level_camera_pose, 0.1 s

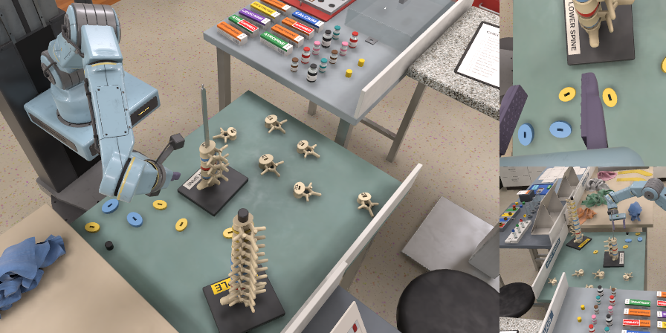R -158 799 609, 35 73 59, 85 1 -52, 56. Base. Camera 967, 2 78 62, 100 -2 0
R461700402535573559585501448056 B500500500

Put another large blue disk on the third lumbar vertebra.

R451709397531577556587501450056
